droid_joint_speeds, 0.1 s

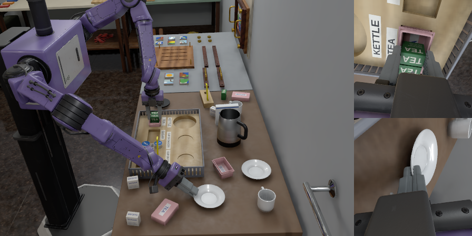R joints 94 36 34 88 -162 -49 56, 644 -299 26, 81 -12 -58, 57 -8 81, 4. L joints 122 10 29 113 -56 -38 -1, 414 114 66, -1 0 -100, -99 -14 0, 40. Torso joints 765. Base. Camera 769 -1174 937, -16 82 -56, 99 16 -5

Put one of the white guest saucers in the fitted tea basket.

[0.09, 0.04, -0.02, 0.09, 0.04, -0.01, -0.04, 1.00, 0.00, 0.00, 0.00, 0.00, 0.00, 0.00, 0.00, 0.59, 0.000, 0.000, 0.000, 0.00]
